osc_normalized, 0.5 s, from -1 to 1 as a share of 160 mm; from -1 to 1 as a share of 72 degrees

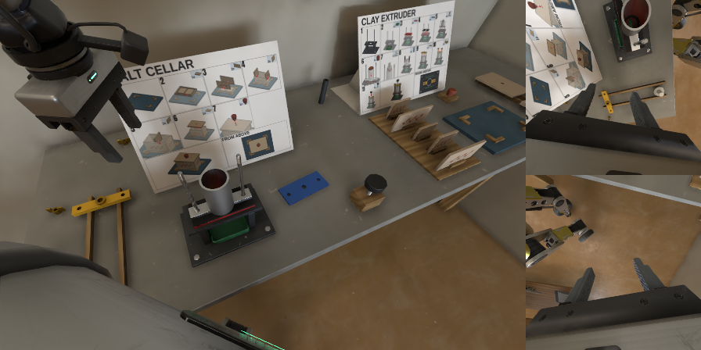R 300 -300 290, 0 1 -100, 92 -39 0, 70. L 284 324 268, 9 2 -100, -97 -23 -10, 62. Base. Head 20 52. Camera 111 26 510, 58 21 -79, 34 -94 0

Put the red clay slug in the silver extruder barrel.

[0.000, 0.000, 0.000, 0.000, 0.000, 0.000, -0.28, 0.014, 0.657, -0.118, -0.119, -0.081, 0.183, -0.07, 0.000, 0.000, 0.000, 0.000, 0.000]
